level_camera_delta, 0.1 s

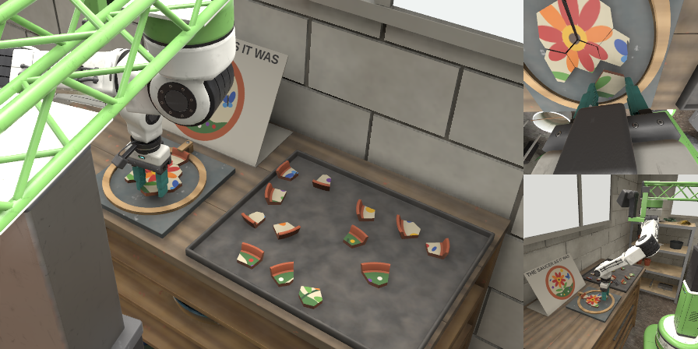R -258 1067 1256, 0 100 -1, 90 0 -43, 51. Base. Camera 1970, 0 63 77, 100 -1 0

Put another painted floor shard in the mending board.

R499505500500500501490 B500500500
